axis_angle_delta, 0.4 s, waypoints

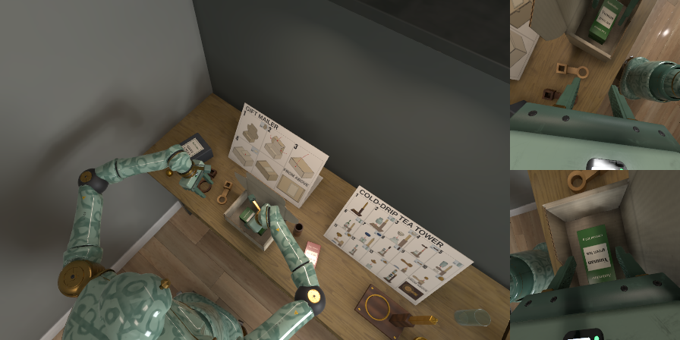R 566 -61 76, 8 41 -91, 98 -20 0, 73. L 555 144 185, 3 -39 -92, -100 -9 1, 53. Base. Camera 251 -283 1280, 38 24 -89, 48 -87 -3

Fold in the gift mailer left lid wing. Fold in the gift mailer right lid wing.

right position: -1.9 -2.8 6.7; rotation: -0.86 -0.19 0.46 0.6; gripper: 6.0
left position: 4.6 -2.7 2.2; rotation: 0.04 -0.07 -1.00 8.5; gripper: 3.9
base: 0.0 0.0 0.0
